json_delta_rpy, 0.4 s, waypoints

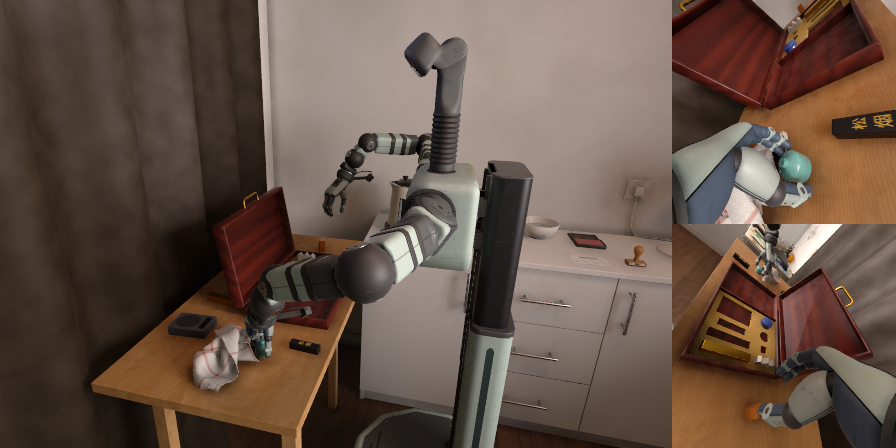R 404 -314 165, 0 0 -100, 58 82 0, 40, tips 13 13 104, 20 65 106, 5 66 105, -8 34 55. L 422 298 26, -1 -1 -100, -67 74 0, 50, tips 13 -8 105, 20 -70 106, 5 -70 105, -8 -34 55. Base. Camera 52 1067 637, 23 -91 -34, -97 -25 1

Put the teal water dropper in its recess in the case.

{"right": {"position": {"x": -0.2, "y": 0.0, "z": 0.1}, "rotation": {"roll": 0.1, "pitch": 0.0, "yaw": 0.0}, "thumb": {"thumb_x": 0.1, "thumb_y": -0.2, "thumb_z": 0.0}, "index": {"index_x": 0.0, "index_y": 0.1, "index_z": 0.0}, "middle": {"middle_x": 0.0, "middle_y": 0.1, "middle_z": 0.0}, "ring": {"ring_x": 0.0, "ring_y": 0.0, "ring_z": 0.1}}, "left": {"position": {"x": 0.1, "y": 0.3, "z": -0.8}, "rotation": {"roll": 0.0, "pitch": -0.1, "yaw": 0.0}, "grip": 0.51, "thumb": {"thumb_x": 0.0, "thumb_y": -5.0, "thumb_z": 0.0}, "index": {"index_x": 0.0, "index_y": 4.0, "index_z": 0.0}, "middle": {"middle_x": 0.0, "middle_y": 5.0, "middle_z": 0.0}, "ring": {"ring_x": 0.0, "ring_y": 0.0, "ring_z": 0.1}}}
